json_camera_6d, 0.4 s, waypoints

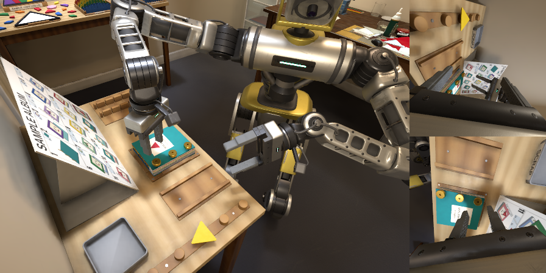R -136 20 631, -3 72 70, -44 61 -65, 42. L 68 55 581, -92 39 -3, -20 -55 -81, 110. Base. Camera 582, 4 -71 -70
{"right": {"position": [-0.136, 0.020, 0.631], "rotation": [0.895, 0.332, -0.296, -0.444, 0.615, -0.652], "gripper": 0.042}, "left": {"position": [0.068, 0.055, 0.581], "rotation": [0.330, 0.739, -0.587, -0.204, -0.551, -0.809], "gripper": 0.110}, "base": [0.000, 0.000, 0.000]}

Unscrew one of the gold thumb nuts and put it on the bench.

{"right": {"position": [-0.139, 0.070, 0.678], "rotation": [0.599, 0.576, -0.556, -0.800, 0.400, -0.448], "gripper": 0.042}, "left": {"position": [0.068, 0.055, 0.581], "rotation": [0.330, 0.738, -0.589, -0.205, -0.553, -0.808], "gripper": 0.110}, "base": [0.000, 0.000, 0.000]}
